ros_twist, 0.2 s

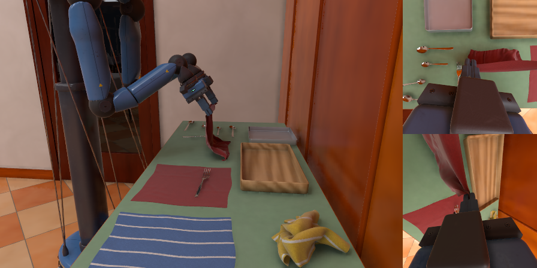R 463 -36 211, 55 1 -84, 84 1 55, 2. L 460 205 211, 54 0 -84, -17 -98 -11, 2. Base. Camera 597 -1183 468, -14 95 -29, 99 14 -1

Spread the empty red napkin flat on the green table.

right_twist: {linear: {x: -0.093, y: -0.002, z: -0.096}, angular: {x: 0.00, y: 0.19, z: -0.03}}
right_gripper: {position: 0.002}
left_twist: {linear: {x: -0.094, y: -0.003, z: -0.096}, angular: {x: -0.01, y: 0.20, z: -0.01}}
left_gripper: {position: 0.002}
cmd_vel: {linear: {x: 0.000, y: 0.000}, angular: {z: 0.00}}
